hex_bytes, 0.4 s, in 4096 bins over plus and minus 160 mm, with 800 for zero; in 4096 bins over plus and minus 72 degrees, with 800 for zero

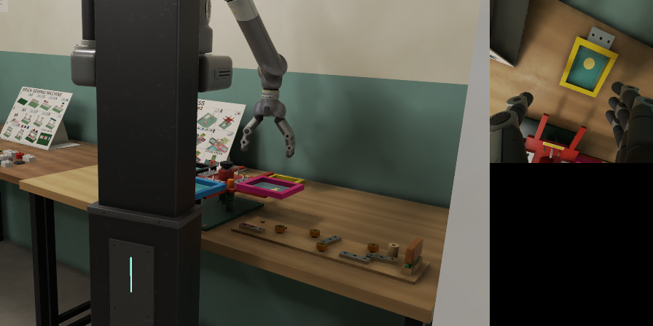R 95 328 1674, 0 100 -1, 97 0 -25, 142, tips 0 -84 176, 30 81 178, 0 81 178, -30 81 178. Base. Camera 1267, 1 22 97, 100 -5 0

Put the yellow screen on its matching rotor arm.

A56A2F8FF80C7FF9BD131800800800800800800800800800800800800800800800
